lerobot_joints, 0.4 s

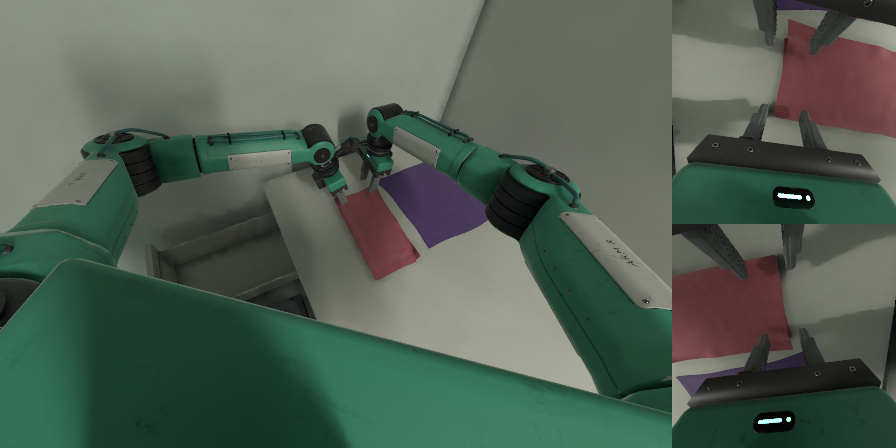R joints 71 -3 -89 43 83 -78 -82, 688 61 842, -11 9 -99, 79 61 -3, 44. L joints 64 36 -86 91 70 -64 4, 625 135 841, 14 -23 -96, -79 -61 4, 46. Torso joints 703. Base. Head 14 57. Camera 125 19 1480, 52 13 -84, 24 -97 0
{"right_j1.pos": 71.1, "right_j2.pos": -2.6, "right_j3.pos": -88.8, "right_j4.pos": 43.4, "right_j5.pos": 83.5, "right_j6.pos": -77.9, "right_j7.pos": -82.0, "right_grip.pos": 40, "left_j1.pos": 64.3, "left_j2.pos": 36.4, "left_j3.pos": -85.7, "left_j4.pos": 90.8, "left_j5.pos": 70.0, "left_j6.pos": -63.7, "left_j7.pos": 3.6, "left_grip.pos": 42, "t1.pos": 702.8, "forward.pos": 0.0, "left.pos": 0.0, "turn_left.pos": 0.0, "pan.pos": 14.2, "tilt.pos": 57.2}

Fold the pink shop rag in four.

{"right_j1.pos": 71.2, "right_j2.pos": -2.4, "right_j3.pos": -88.7, "right_j4.pos": 43.8, "right_j5.pos": 83.5, "right_j6.pos": -78.0, "right_j7.pos": -81.9, "right_grip.pos": 40, "left_j1.pos": 64.3, "left_j2.pos": 36.2, "left_j3.pos": -85.7, "left_j4.pos": 90.8, "left_j5.pos": 69.9, "left_j6.pos": -63.8, "left_j7.pos": 3.7, "left_grip.pos": 42, "t1.pos": 702.8, "forward.pos": 0.0, "left.pos": -0.1, "turn_left.pos": 0.0, "pan.pos": 14.1, "tilt.pos": 57.1}
